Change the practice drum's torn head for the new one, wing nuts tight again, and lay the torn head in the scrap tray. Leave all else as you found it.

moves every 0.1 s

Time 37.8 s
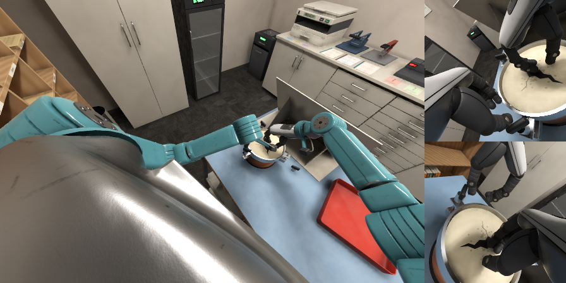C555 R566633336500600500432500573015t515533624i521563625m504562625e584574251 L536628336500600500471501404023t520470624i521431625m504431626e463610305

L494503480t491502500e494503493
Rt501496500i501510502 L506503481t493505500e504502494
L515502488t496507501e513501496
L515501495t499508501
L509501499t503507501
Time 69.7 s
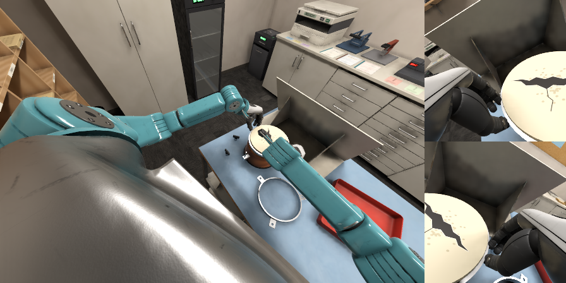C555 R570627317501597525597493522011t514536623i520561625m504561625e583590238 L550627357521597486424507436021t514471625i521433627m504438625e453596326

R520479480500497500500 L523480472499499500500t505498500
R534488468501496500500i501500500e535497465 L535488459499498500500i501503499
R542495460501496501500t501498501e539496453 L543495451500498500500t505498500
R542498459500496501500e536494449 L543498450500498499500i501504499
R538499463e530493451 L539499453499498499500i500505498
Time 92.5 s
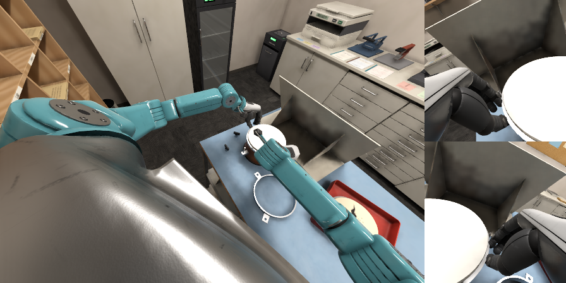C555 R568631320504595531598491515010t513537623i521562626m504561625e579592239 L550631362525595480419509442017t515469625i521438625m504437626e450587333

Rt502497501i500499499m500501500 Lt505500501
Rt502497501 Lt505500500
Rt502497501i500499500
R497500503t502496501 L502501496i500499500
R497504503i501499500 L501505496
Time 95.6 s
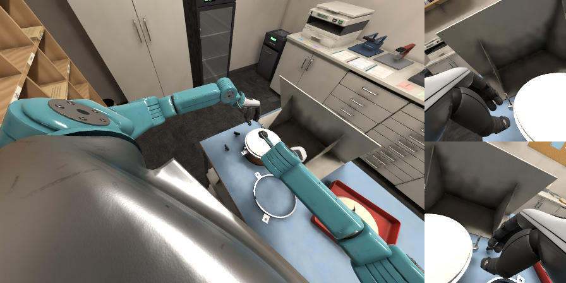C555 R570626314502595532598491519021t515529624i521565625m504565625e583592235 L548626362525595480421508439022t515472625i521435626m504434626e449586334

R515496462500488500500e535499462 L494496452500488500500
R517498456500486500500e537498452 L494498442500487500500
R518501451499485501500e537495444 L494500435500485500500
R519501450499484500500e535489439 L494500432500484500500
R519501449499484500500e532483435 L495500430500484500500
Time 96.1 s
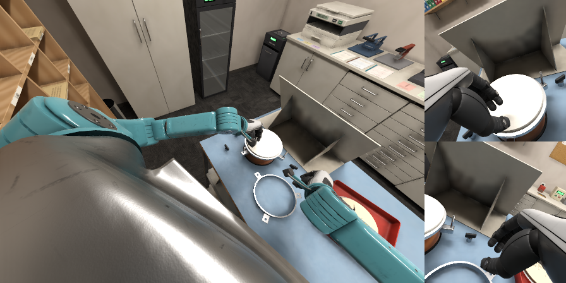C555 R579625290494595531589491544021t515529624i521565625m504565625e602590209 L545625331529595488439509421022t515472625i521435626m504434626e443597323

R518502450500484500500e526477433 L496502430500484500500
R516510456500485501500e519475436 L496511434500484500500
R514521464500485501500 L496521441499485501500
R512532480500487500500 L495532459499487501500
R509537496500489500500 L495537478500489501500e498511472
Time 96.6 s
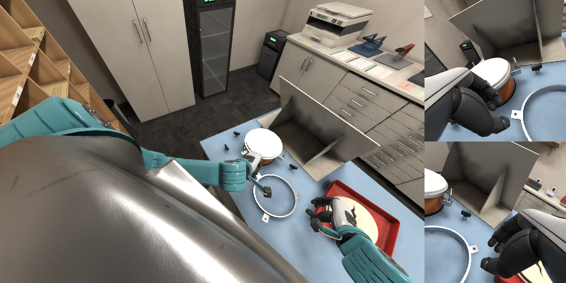C555 R586635273486595529575491566021t515529624i521565625m504565625e610580180 L542635303532595496462508408022t515472625i521435626m504434626e449612301

R506534505499491500500 L496535490500491501500e496506482
R504526506500493500500 L497527494500493500500e497504487
R502514503500496500500 L498515496
hold
hold
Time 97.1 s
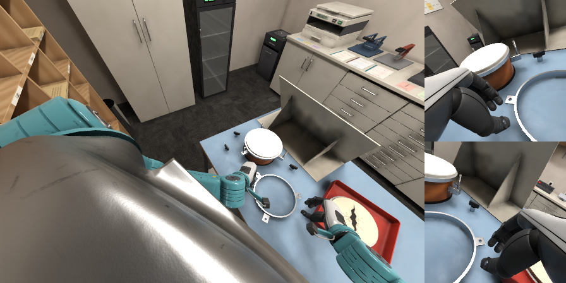C555 R587644274483595527569492572021t515529624i521565625m504565625e609581180 L541644301532595498470509405022t515472625i521435626m504434626e448613295

hold
hold
hold
L501500501
hold
L500499501
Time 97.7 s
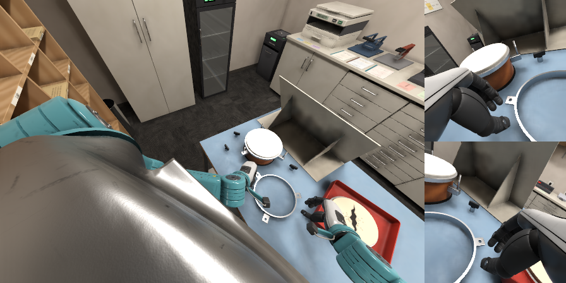C555 R587644274483595527569492572021t515529624i521565625m504565625e609581180 L542644301532595498470509405022t515472625i521435626m504434626e448613295

hold
L500500500
hold
R500507500t500502500 L501507499t500497499i500502499m500502499
R498517501t500509498i500496499m500497499 L501518499t501488497i499508498m500505498
R497524501t500502500i500499500m500498500 L502524498t500497499i500502499m500502499
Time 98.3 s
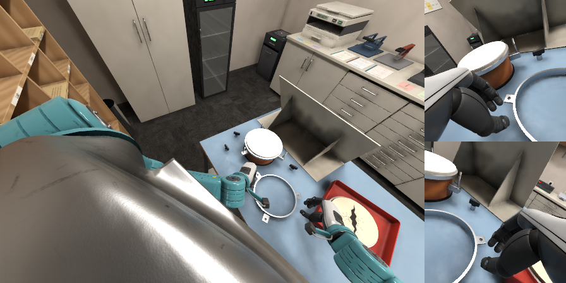C555 R587647274483595527569492572019t515531624i521564625m504565625e608583180 L542647301532595498470508405016t515468624i521437625m504436625e448613295

R497523501t500505499i500497500 L502522498t501489497i500507498m500504499
R495516502t501512496i500492498m500496499 L505515497t502482493i500511496m500506498
R491507506t500501500i500499500m500499500 L510507495t502479491i499514495m500507497
R491501506t500495501e498504509 L510502494t499510503i500494502m500498501
R494500504 L506500496i500492503
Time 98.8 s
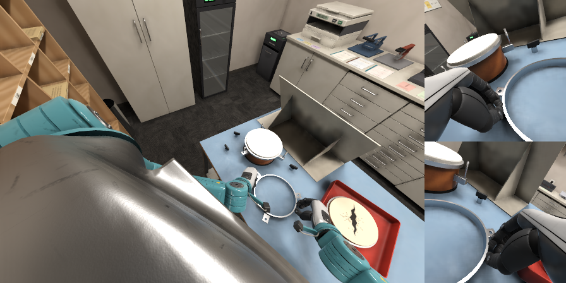C555 R584654276484595527569491572008t515538623i521560624m504562625e606587183 L545654300531595499470509405000t516455620i520445622m504443622e450614292

R495500503501500501500t500492502i501503501
R495500502t501493502i501502501 Lt500508502i501495502m500498501
Ri501502501 Lt501506502
R495499502t502495501i501502501 L503499498t501506502
R495496502t503496501 L503496498t502505502i502498501
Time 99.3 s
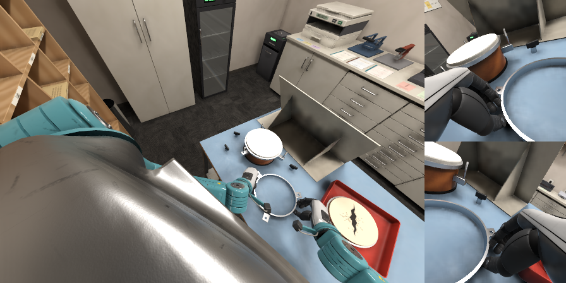C555 R584654276484595527570491571016t513531624i520562625m504562625e606587183 L545654300531595499471509405015t513468624i520437625m504438625e450615292

R495490502i502501501 L503490498t503504501
R495481501500500501500 L504480499500503499500e504499507
R494472499500502501500t503499500 L504471500500505499500t503501500i501502500e504497511
R492462498501506501500t503500500i501497499 L506462502500508499500i501503499e506496516
R490454498501509501500t502501500 L507454505499511500500t503499500i501504499e508494521
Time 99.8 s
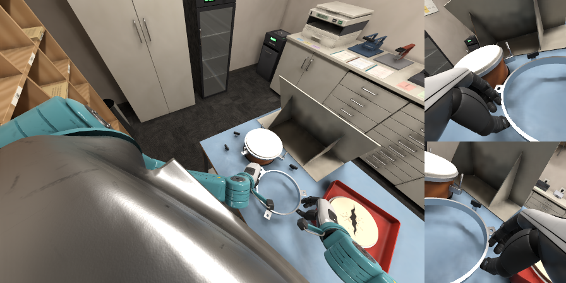C555 R583643275486595528574491567021t515528625i521565626m504562625e608584182 L545643301531595498466509407020t515472625i521434626m504438625e451613296

R488448502501512501500t502502500i501496499 L508448513499514500500i501504499e510490529
R486448511501513501500t502503500 L508448523499515499500t503498500i501505499e509485536
R483465530500513501500i501495498 L507465541499516499500
R482484547500513500500t502503499i501494498e481520568 L506484558499517499500t503497499i501506498
R480495557500514500500t503504499e473519573 L506494567499517499500
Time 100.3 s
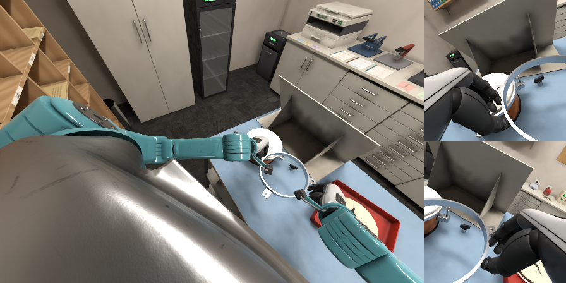C555 R578624284493595530588491547020t515529625i521566626m504562625e605589201 L548625318529595490444508418020t515471625i521435626m504438625e451605315

R479497559501514500500i500493498e467513570 L505496567499517499500t503496499i501507498
R479497559501514501500t503504499i500492498e463507566 L506497565499517499500
R480497558501513501500t503504499e461501561 L506497562499516498500t502496499
R482498553501511500500t503505499i501491498e462497552 L506498556499514498500t502496499i501507498
R484500546502510500500e466494542 L506500546499512498500t502496499i500508498
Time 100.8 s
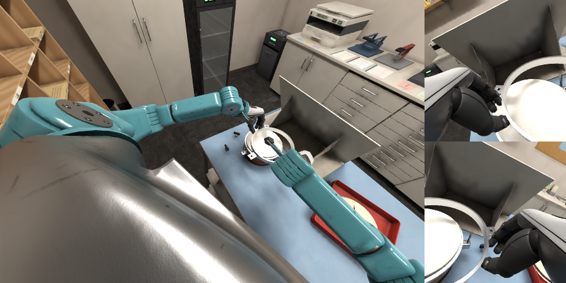C555 R571624312501595530597492523018t514530624i521564626m504562625e587592232 L549624353525595482424508435017t515470624i521436626m504438625e448589332

R488506532502507500500 L505506530500509498500
R491510520502504500500i500492498 L504511514500506499500
R495508511t503504499 L504509503
Ri500495499 Lt503496499i501507498
Rt503502500 L503500495t503496500
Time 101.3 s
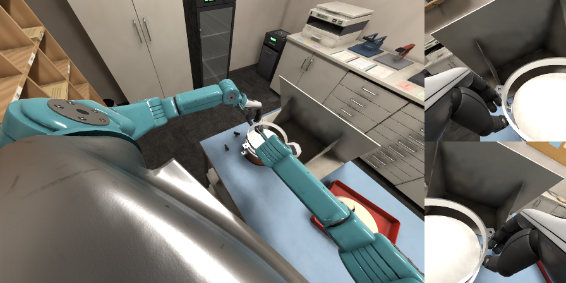C555 R568628321504595531599491515013t515533624i521560625m504562625e579591240 L550628363524595480419508441016t514469624i521437625m504438625e451586334

Rt503501500i500497499 Li501508498
Rt503500500 Lt503497500
Lt503498500i500506499
Ri501498499 Lt503499500
R497498503t504499500 L502500494i500504499
R496498501t504499501i501499500 L501500494499502499500t503500500i500503499
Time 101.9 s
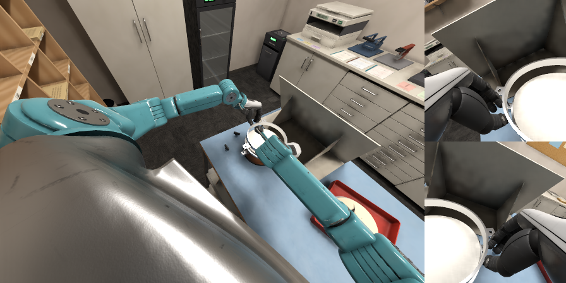C555 R568628321504595531599491515013t514533624i521560625m504562625e579591240 L550628363524595481419508441012t515467624i521441625m504438625e450586334

R495499499t504498501i501499500 L500501493
R495502500501500500500 L501503494t503500500i501502499
R497505502t504498501i501500500 L501506495t503501500i501501499
R498507503 L502508495i501500500
R498507503t504497500i500501500 L502509495
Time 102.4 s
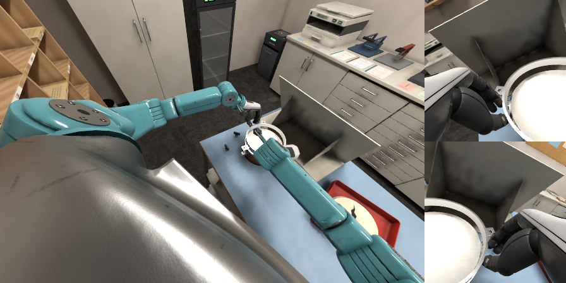C555 R567630320504595531599491514013t515533624i522560625m504562625e578593239 L550630363524595480419509442013t515467624i521440625m504438625e450587334

R498506502t504497500 L502508495t503501500
R498506502i500501500 L502508495t503502500i501500500
R498506502t504496501i500501500 L502507495i500499500
R498505503 L502506496
Ri500502501 Lt502503501i500499500
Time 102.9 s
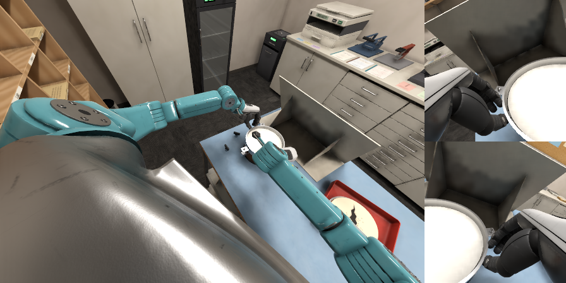C555 R567634320504595531599491514014t515533624i521561625m504562625e577594238 L550634363524595480419509442013t515467624i521439625m504438625e450588333

R498501502t505496502 L502501496i500499500
R498500502t505495502
Lt503503501
Lt503504501i501499500
R499500499t505491501i500504500m500503500 L500500498t504507501i501495500m500497500
R501500493 L498500504t504508501i501494501
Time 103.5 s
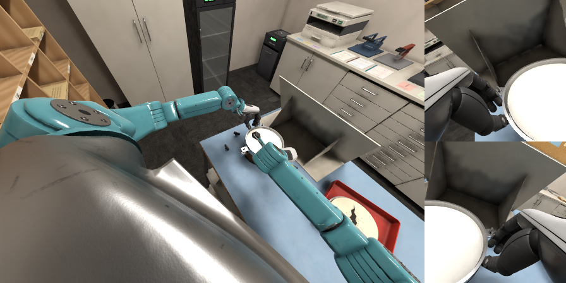C555 R567634319504595532598491515020t516529625i521565626m504564625e577594238 L549634363524595480419509442018t515470624i522436625m504437625e450588333

R501496491t505491500 L497496506t504508501m500497500
R502489494i500500499 L498488505i500499500
R502480497t497502499e508493502 L499479503t498500500i499501500
R502473497t496504499i500499500 L498473503t497497500
R502477497500499500500t496505499 L498477503
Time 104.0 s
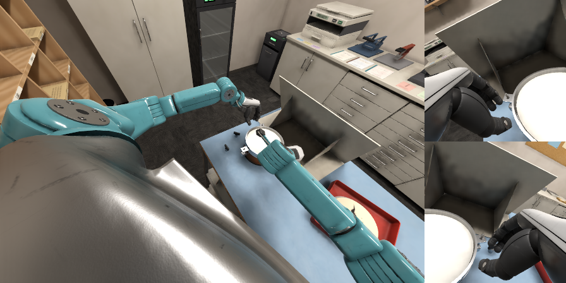C555 R568625317504595532598491515024t517526624i521566625m504565625e581592237 L548625365525595480419509443024t516474625i521434626m504435625e449585335

R501488499t498503500 L499488502i500501500
hold
R500500500 L500500500
hold
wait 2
R500495510495482500500t500502500i500498500 L490495500502493503500t499498499i500501500m500501500
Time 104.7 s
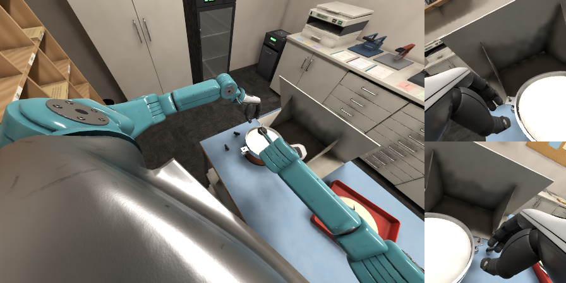C555 R568623316503595532598491516022t515528624i521565625m504565625e582592237 L548623366524595480419509443023t516472625i521435626m504435625e449584336

R499491520491463500500t500507498i500495498m500498499e526481498 L478491500504486506500
R499491526490454499500t500503499i500498499m500499500e529474500 L467495501505480508500
R498496529491453497500t500499500i500501500e523474504 L463505502505477510500
R497499531491453496500e515474509 L470523501505475511500
R496501531492453495500e508474514 L482538500504474512500
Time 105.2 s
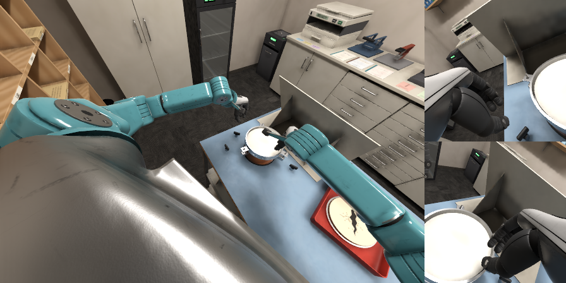C555 R567621329491599512561497579019t515530624i521564625m504564625e593580239 L533625367515599495442504418020t515470624i521436626m504436625e440585333

R496504530494453493500 L493542499503477511500
R496509527495454493500 L499538499502481510500
R497515517497462494500 L501531499501486508500
R499517508499473495500 L501524500501491505500
R500513502501486497500 L501513500
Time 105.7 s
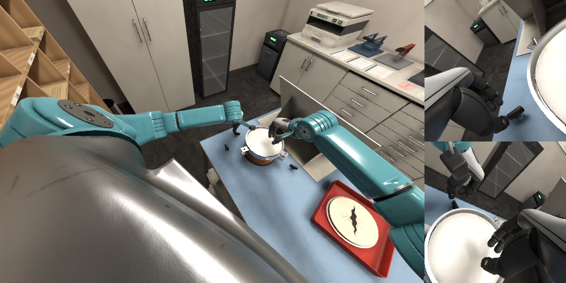C555 R565627339499600498494502600020t515529624i521564625m504564625e590572246 L531643367500600500470500405020t515470624i521436626m504436625e451594327

R500505501501495499500
R500501500
hold
hold
hold
L505507498500505500500
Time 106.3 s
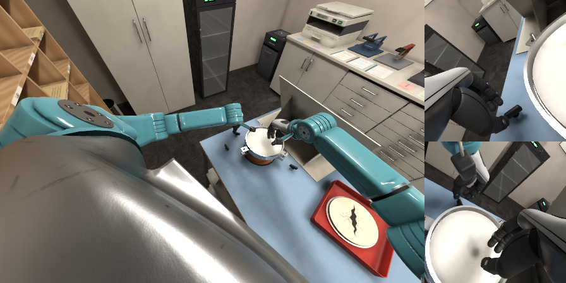C555 R565628339500600499490501599020t515529624i521564625m504564625e590573246 L531644367500600500470500405020t515470624i521436626m504436625e451595327

L509513496499510500500
L508515496499508500500
L503512499500503500500
L500508500
hold
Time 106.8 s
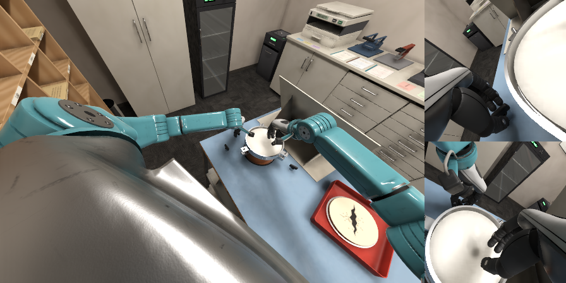C555 R565628339500600499490501599020t515529624i521564625m504564625e590573246 L533650365500600500462500408020t515470624i521436626m504436625e452596326

hold
hold
R500507500 Lt500497500i500506500m500504500
R500514500
R500517499 Lt500497500i500506499m500505500
R500515500 Lt500497500i500506499m500505500
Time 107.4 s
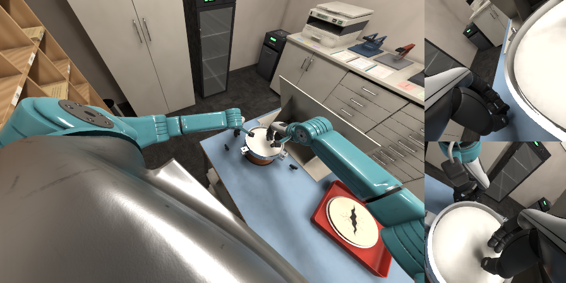C555 R566633339500600499490501599020t515529624i521564625m504564625e589575246 L533650365500600500462500408012t515468624i521441625m504439625e452596326

R499512500 Lt500497500i500505500m500505500
R500515499 Lt500497500m500505500
Rt500503500i500499500m500499500 Lt500496500i500505500m500505500
Rt501509498i500496499m500498499 L501499501t500501500i500501500m500505500
Rt502515496i500492498m501496499 L501490501t501495498i500504498m500501499
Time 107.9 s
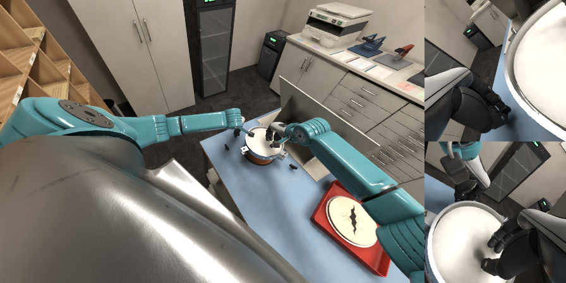C555 R565633340500600499490501599019t514528624i521562625m504563625e588575248 L534650366500600500462500408005t515466625i521446626m504446626e453596327

R501515498t502517495m501496498 L500479502t502484494i499510495m500503497
Rt502515496m500497499 L501466502501499500500t503475490i499515493m501505496
Rt501506499i500499500 L501456502t503475490i498516493m501507496e499487512
R501512496t500498502i500503502m500503502 L505447501501498499500e504484514
Rt500495502i500505502m500504502 L512445501502498499500m500508496e514485513
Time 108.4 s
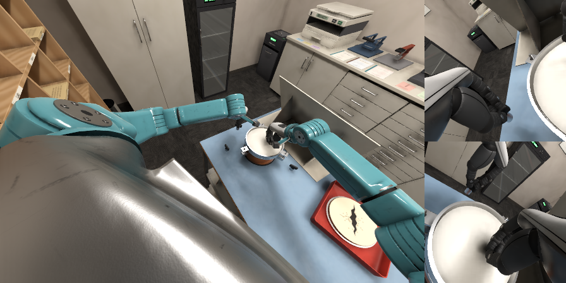C555 R565634340500600501490499599000t516543620i521554622m504558622e588575247 L534631366501600502463502407002t515463623i517446625m505446624e452591331

Rt499493503i500506503 L532461503502498499500i502518492m500507497e536491508
Rt499491503i500507503m500505502 L551482504502498500500e554495501
Rt499490503 L557496504502498500500e557495496
Ri500508503 L551499504502498500500t502477490i497515492
Rt499490503m500504502 L539502503
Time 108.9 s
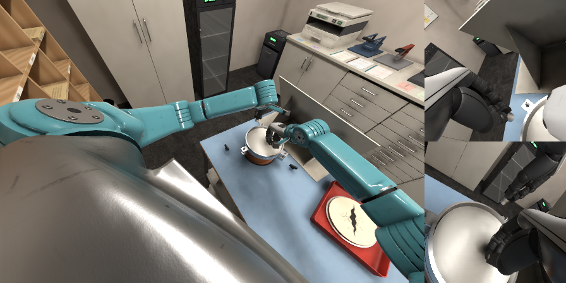C555 R565634340499600501490499599001t516541621i521554622m504559623e588575247 L556620367501600505467505406002t515464624i524448625m504445625e476587332

L528504503
Rt499490503i501509503 L515504502501500499500
L506503501
hold
hold
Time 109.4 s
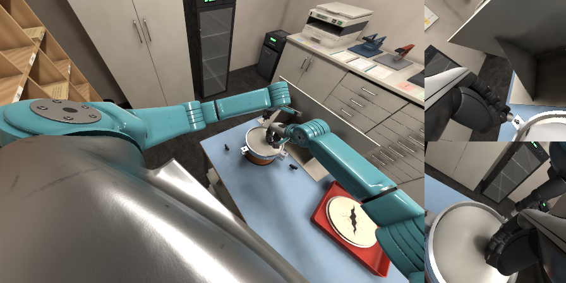C555 R565634340500600501490499599002t516540621i521555623m505560623e588575247 L564621368502600506467506406002t515463623i521447625m504445625e483586330

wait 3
Rt499491503 L501502502
hold
L501501502
hold
hold
L500502501500508500500t504477490i499516493m500509495
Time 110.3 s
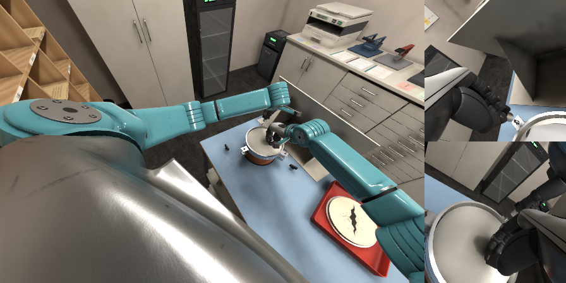C555 R565634340500600501490499599003t516540621i521556623m505560623e588575247 L564622368502600506467506406002t515463623i521447625m504445625e483586330

L500502501500516500500
L499503501500519500500
L500503501499520500500i493512494
L500504501499520500500
L500504502500520500500
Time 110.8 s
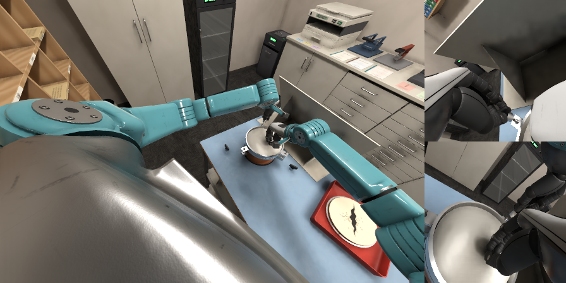C555 R565634340499600501490499599003t516540621i521556623m505560623e588575247 L564623368504600505439506421002t515464623i522448625m504446625e475585333

L501505501500520500500
L501506501500518500500i499515493m501507496
L501509501499512500500
L500512502
L500513501
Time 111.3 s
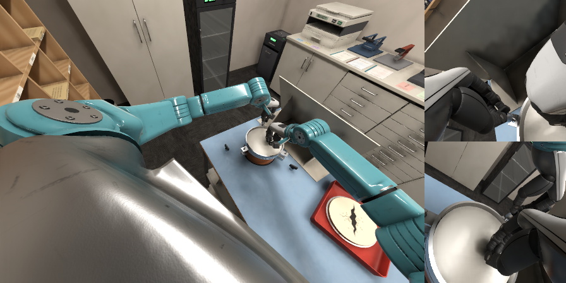C555 R565634340500600501490499599003t516540621i521556623m505560623e588575247 L564626368505600504421506439002t515464623i521447625m504446624e472585334

L500512501
hold
hold
L500502501
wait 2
L500502502t502488496i500508497m500504498
L500502503t500501500i500501500m500501500
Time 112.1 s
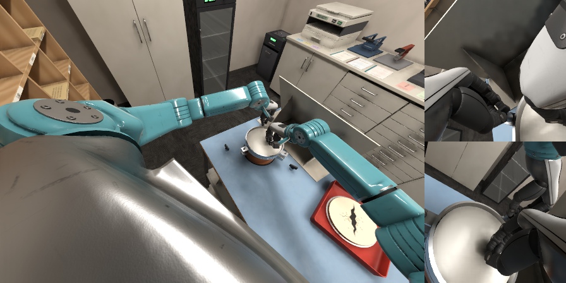C555 R565634340500600501490499599003t516540621i521556623m505560623e588575247 L564629368505600504421506439003t515464623i521446625m504446624e472586334

Li500499500m500499500
L501502504t500501500i499498500m500498500
L501502505t500501500i500498500m500497500
L502501506t500502500i500497500m500497500
L502501507t499508500i500490500m500491500
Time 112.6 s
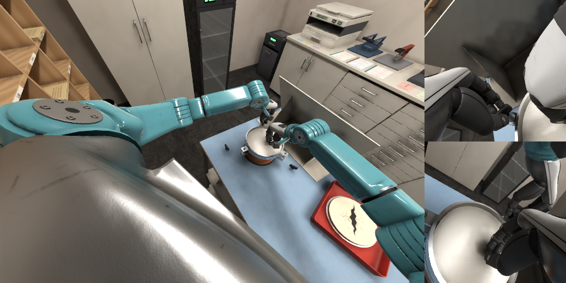C555 R565634340500600501490499599003t516540621i521556623m505560623e588575247 L564629369504600503421506439012t516469624i521443625m504442624e472585334

L502500508t499511500i500488500m500489501
L502500508t499511500i500490500m500490501
L503500508t500506500
L506501511498499503500t500499500i500498500
L510502514496498505500
